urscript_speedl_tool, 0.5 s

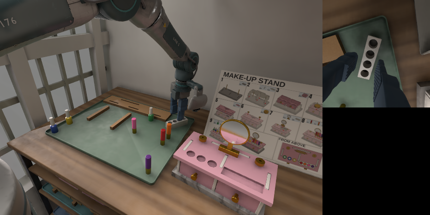R 99 420 668, 0 100 -1, 50 0 -87, 38. Base. Camera 483, 2 49 87, 100 -4 0

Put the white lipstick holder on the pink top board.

speedl(in_tool([0.001, 0.000, 0.003, 0.00, 0.00, 0.00]), a=5)
rq_move(147)
set_base([0.000, 0.000, 0.000])
